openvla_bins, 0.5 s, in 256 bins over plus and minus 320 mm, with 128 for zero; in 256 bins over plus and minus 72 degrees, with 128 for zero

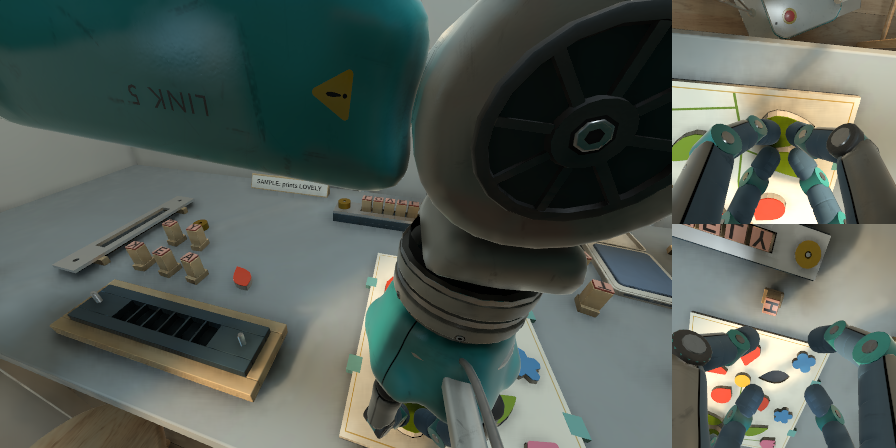R 184 -65 328, 0 83 55, 72 38 -58, 47, tips 0 -30 124, 30 0 123, 0 30 124, -30 0 123. L 60 141 195, 0 84 55, -82 32 -48, 11, tips 0 11 123, 13 0 124, 0 -13 123, -13 0 124. Base. Head -10 33. Camera 260, 0 -84 -55

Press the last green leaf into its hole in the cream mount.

128 128 128 128 128 128 95 128 128 128 128 128 128 128 128 128 128 128 128 128 132 131 128 128 128 12 128 128 128 127 128 128 128 129 128 129 128 128 128 128 128 128 128
